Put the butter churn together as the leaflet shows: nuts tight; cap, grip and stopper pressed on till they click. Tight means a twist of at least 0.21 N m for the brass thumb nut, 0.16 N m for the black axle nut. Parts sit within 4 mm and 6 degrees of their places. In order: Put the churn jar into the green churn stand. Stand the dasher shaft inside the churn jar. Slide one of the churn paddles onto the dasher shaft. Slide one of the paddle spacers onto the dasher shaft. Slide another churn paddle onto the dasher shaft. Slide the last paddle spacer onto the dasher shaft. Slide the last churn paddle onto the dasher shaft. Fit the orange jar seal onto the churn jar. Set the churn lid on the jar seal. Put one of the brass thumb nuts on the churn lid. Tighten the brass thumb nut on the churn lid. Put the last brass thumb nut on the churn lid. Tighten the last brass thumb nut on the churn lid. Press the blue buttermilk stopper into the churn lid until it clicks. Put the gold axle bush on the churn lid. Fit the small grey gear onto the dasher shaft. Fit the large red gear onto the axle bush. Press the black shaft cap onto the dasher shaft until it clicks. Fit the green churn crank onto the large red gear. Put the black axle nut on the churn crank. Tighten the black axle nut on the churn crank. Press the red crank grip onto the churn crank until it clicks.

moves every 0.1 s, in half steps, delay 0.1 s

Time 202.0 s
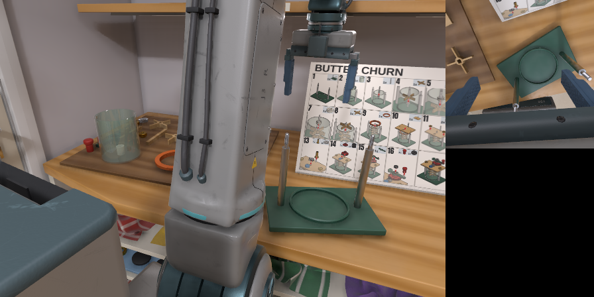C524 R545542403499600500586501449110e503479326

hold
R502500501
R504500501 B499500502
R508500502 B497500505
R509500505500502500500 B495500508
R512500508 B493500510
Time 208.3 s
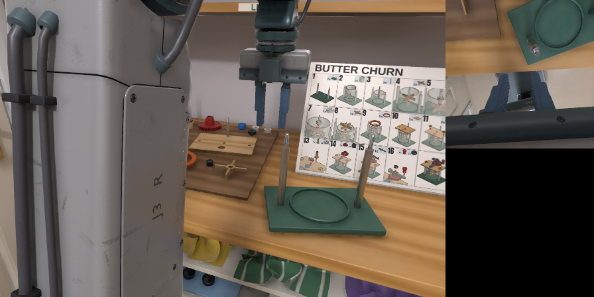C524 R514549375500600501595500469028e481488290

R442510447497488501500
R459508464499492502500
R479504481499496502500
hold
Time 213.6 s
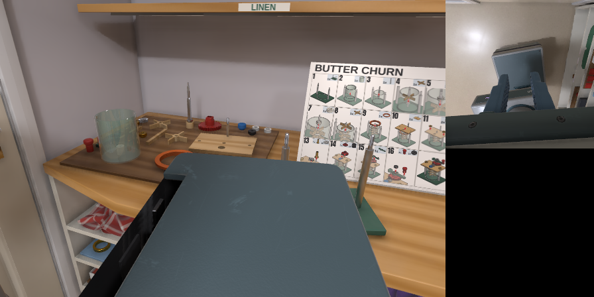C524 R363551312500600500530500596028e445487283

B515500449
B517500442
B518499435
B520499428
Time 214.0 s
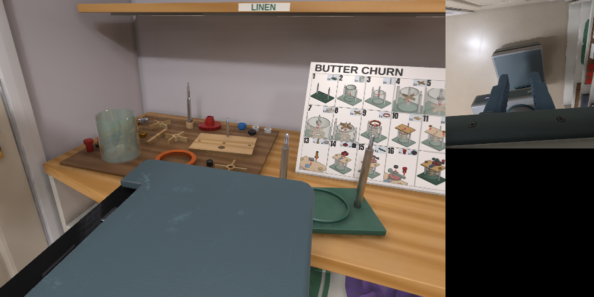C524 R362551326500600500542500591028e440487287

R501500503 B522499423
B523498420
B524498414
B525498410
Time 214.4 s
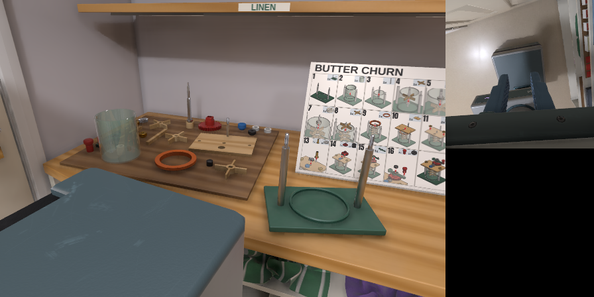C524 R366551348500600500559500581028e433487294

B526497409
B527497406
B528497404
B528497405
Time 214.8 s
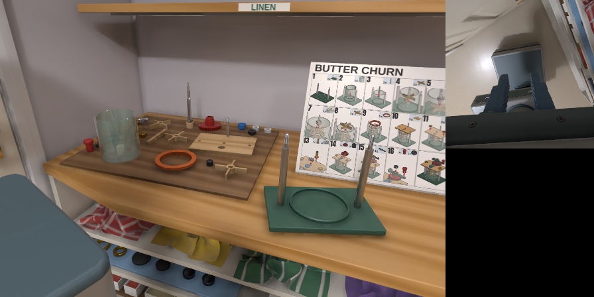C524 R376551373500600500577500564028e428487304

B528497404
B528497404
B528497405
B528497407
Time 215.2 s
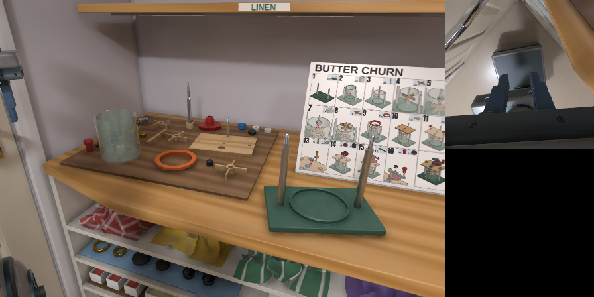C524 R395551398500600500592500539028e425487315

B527497410
B527497413
B526497416
B525497420
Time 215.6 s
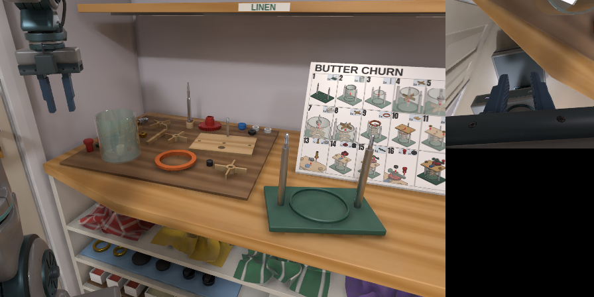C524 R414551413500600500598500518028e426487327

B523497425
B522497430
B520497436
B519498441
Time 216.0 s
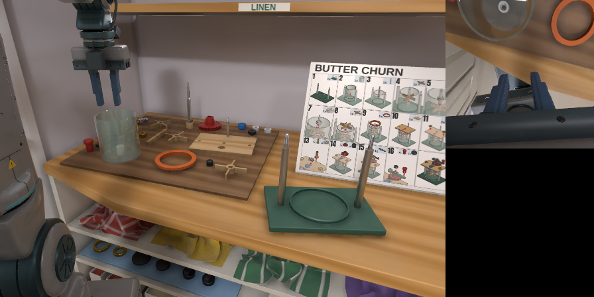C524 R437551424500600500600500494028e428487336

B517498447
B515498452
R498500499 B513498457
B511498464
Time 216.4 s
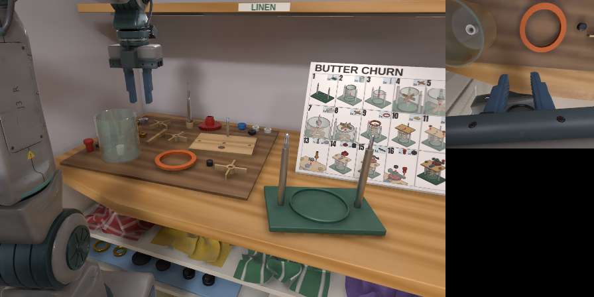C524 R451551427500600500598500481028e431487342

B509498470
B507498477
B505498483
R499500502 B503498490
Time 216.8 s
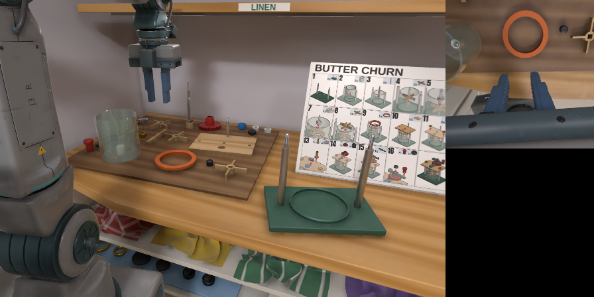C524 R460551428500600500596500473028e432487345

hold
hold
hold
hold
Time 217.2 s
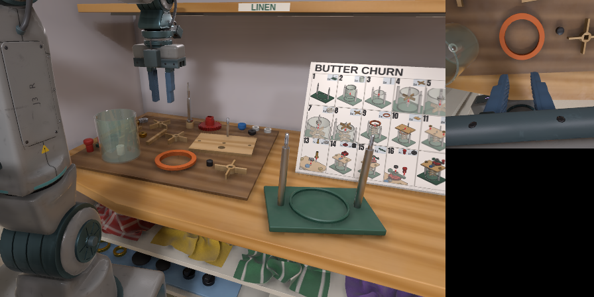C524 R461551429500600500596500472028e432487346

R479508512 B500500500
R456518524
R433528537500502500500
R422532544
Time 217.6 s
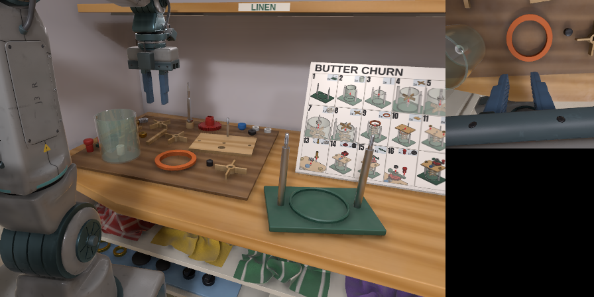C524 R451555434500600500596500471028e432487348

R418534545
R423532542500502500500
R441524533
R458516524
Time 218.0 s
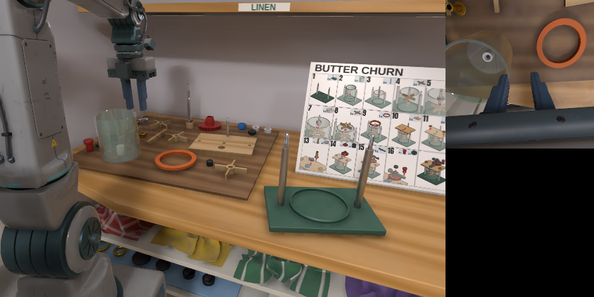C524 R438561441500600499595500470028e431488355

R479508512
R492502504
R500500500
hold
R503502499
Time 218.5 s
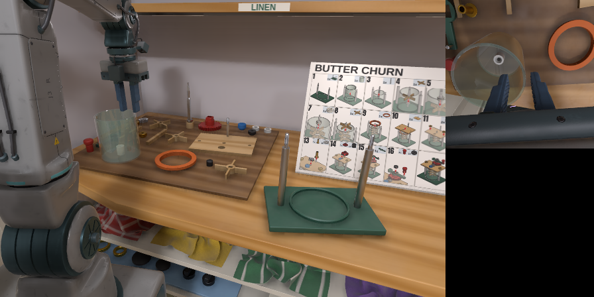C524 R435562443500600500595500470028e431488356

R504518493
R508534490
R507546492
R504548495
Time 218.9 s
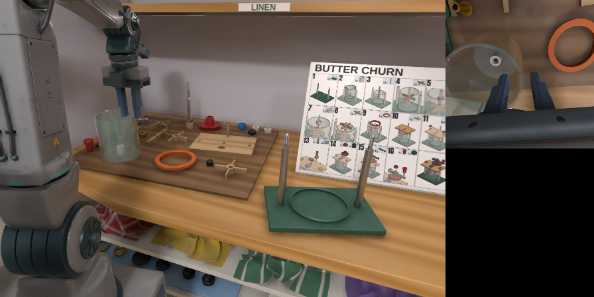C524 R436568442500600500595500470028e431488356

R501540498
R500528500
R500514500
hold
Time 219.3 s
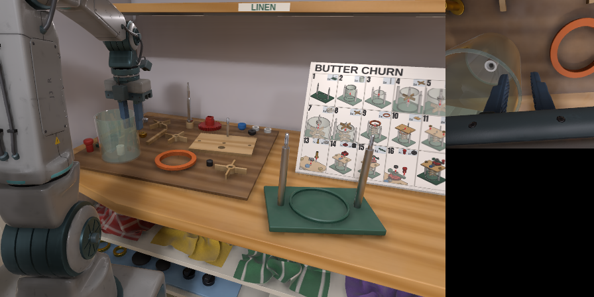C524 R436574441500600500595500470028e431488358

R500500500
R500500500502500501471
hold
hold
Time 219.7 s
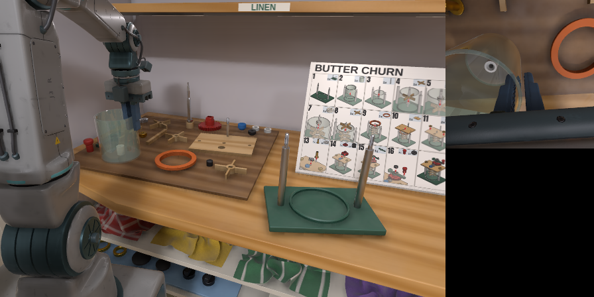C524 R436574441500600501595501470005e431488357

hold
R500496500
R500484500
R500470500
R500464500
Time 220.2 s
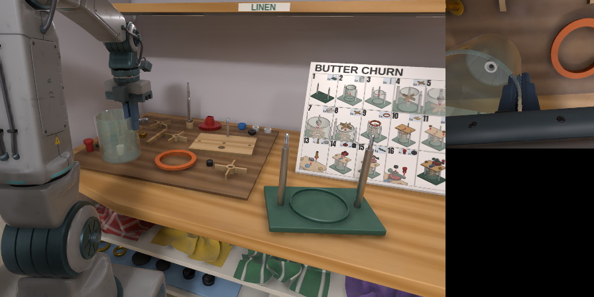C524 R436572441500600500595500470005e431488357

R500466500
R500478500
R500488500
hold
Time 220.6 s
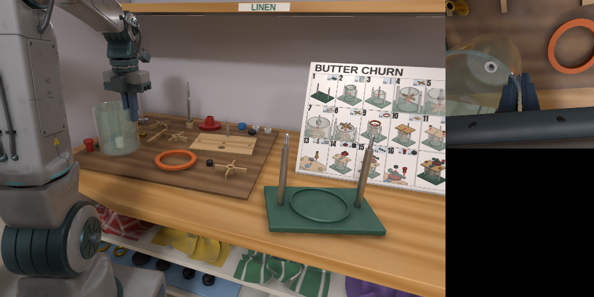C524 R436568441500600500595500470005e431488356

hold
R521488488
R546478475
R573468463501502503500
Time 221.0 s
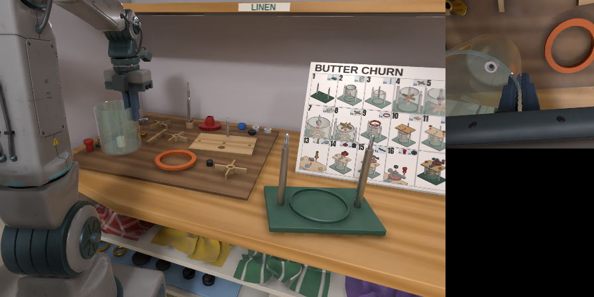C524 R440566439500600500595500470005e432488353

R586464457
R593460455499502502500
R595456455499504502500
R595456455
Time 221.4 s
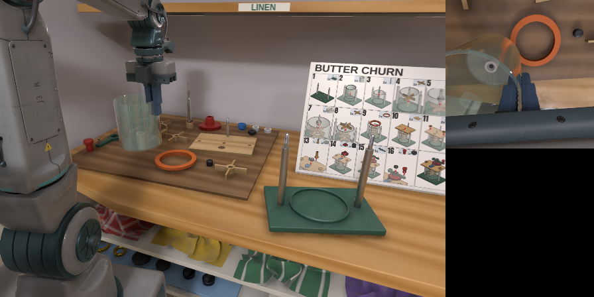C524 R461557429499600500595500468005e433487347

R593456455
R593456455502502501500
R593454459
R594454457500504500500
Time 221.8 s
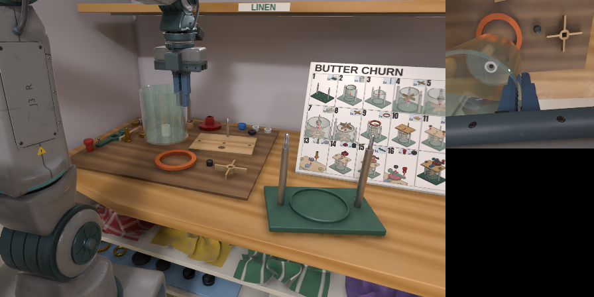C524 R481549420500600500595501468005e434487345

R592454456
R592454456
R591454458501502503500
R592456456
